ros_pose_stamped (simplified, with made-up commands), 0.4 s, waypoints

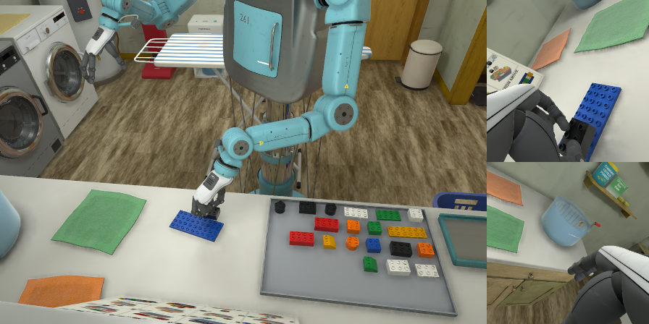R 476 -308 282, 0 0 -100, 100 0 0, 96, tips 15 -12 123, 21 106 124, 4 106 125. L 501 203 50, -1 1 -100, -100 2 1, 9, tips 18 -30 107, 18 -62 109, 6 -45 63. Base. Camera 823 729 794, -48 -56 -68, -73 68 -5
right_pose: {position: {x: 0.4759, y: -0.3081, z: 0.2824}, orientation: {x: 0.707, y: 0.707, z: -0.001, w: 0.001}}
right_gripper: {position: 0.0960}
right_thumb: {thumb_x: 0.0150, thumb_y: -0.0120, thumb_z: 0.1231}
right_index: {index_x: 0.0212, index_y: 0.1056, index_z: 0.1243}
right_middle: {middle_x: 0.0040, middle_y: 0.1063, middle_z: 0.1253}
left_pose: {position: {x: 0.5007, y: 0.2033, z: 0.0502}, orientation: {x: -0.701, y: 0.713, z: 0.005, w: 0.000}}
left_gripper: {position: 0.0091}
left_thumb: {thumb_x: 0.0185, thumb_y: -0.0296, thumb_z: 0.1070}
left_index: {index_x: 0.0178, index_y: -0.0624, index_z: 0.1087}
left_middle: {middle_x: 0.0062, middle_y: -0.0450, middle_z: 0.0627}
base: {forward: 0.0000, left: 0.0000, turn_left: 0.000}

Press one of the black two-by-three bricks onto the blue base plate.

right_pose: {position: {x: 0.4760, y: -0.3082, z: 0.2822}, orientation: {x: 0.707, y: 0.707, z: 0.000, w: 0.000}}
left_pose: {position: {x: 0.5556, y: 0.1422, z: 0.0402}, orientation: {x: -0.679, y: 0.734, z: 0.000, w: 0.001}}
left_gripper: {position: 0.0000}
left_thumb: {thumb_x: 0.0175, thumb_y: -0.0396, thumb_z: 0.1020}
left_index: {index_x: 0.0197, index_y: -0.0520, index_z: 0.1031}
left_middle: {middle_x: 0.0063, middle_y: -0.0446, middle_z: 0.0632}
base: {forward: -0.0001, left: 0.0001, turn_left: 0.000}
